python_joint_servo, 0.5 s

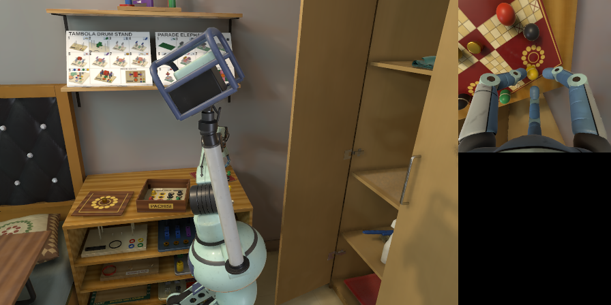R joints 104 71 37 13 63 23, -218 -741 44, -4 -22 -97, -65 -74 20, 32, tips 0 -24 146, 21 12 146, -21 12 146. Torso joints 169. Base. Camera 86 1085 858, -18 -91 -36, -98 19 1
arm.servo_j([1.823, 1.235, 0.639, 0.221, 1.093, 0.396])
arm.gripper.move(0.032)
arm.move_thumb(0.000, -0.024, 0.146)
arm.move_index(0.021, 0.012, 0.146)
arm.move_middle(-0.021, 0.012, 0.146)
torso.move(0.169)
base.move(0.000, 0.000, 0.000)

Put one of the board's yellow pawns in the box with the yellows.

arm.servo_j([1.818, 1.252, 0.655, 0.224, 1.061, 0.392])
arm.gripper.move(0.021)
arm.move_thumb(0.000, -0.017, 0.146)
arm.move_index(0.015, 0.009, 0.146)
arm.move_middle(-0.015, 0.009, 0.146)
